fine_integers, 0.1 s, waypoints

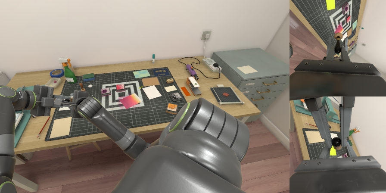R 644 -261 286, 89 -11 -44, 27 -65 71, 48. L 628 -232 318, -3 -75 -66, 27 -65 71, 21. Camera 104 -70 764, 40 -59 -69, -82 -57 0
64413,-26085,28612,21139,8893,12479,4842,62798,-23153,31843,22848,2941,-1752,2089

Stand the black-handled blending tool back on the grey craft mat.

64668,-26060,28504,21123,8791,12452,4842,62763,-23219,31834,22847,2939,-1755,24
